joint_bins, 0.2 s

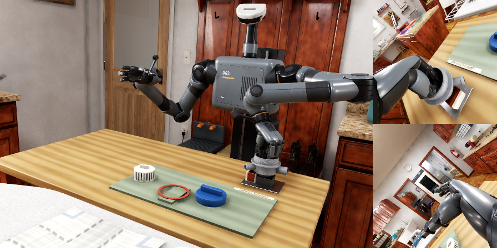R joints -13 30 28 131 -103 36 -120, 493 -261 337, 57 82 5, 81 -58 8, 96, tips 17 -13 122, 29 106 123, 6 107 125, -18 107 121. L joints 55 81 -59 130 -124 106 -53, 418 266 82, 2 0 -100, -37 -93 -1, 0, tips 13 -35 122, 24 -55 124, 6 -45 63, -14 -43 56. Torso joints 646. Base. Camera 1419 618 455, -80 -55 -24, -58 81 6

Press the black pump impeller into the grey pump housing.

128 128 128 128 128 128 128 255 128 128 128 128 128 128 128 128 128 128 128 128 128 128 128 128 128 127 128 0 128 128 128 128 128 128 128 128 128 128 128 128 128 128 128 128
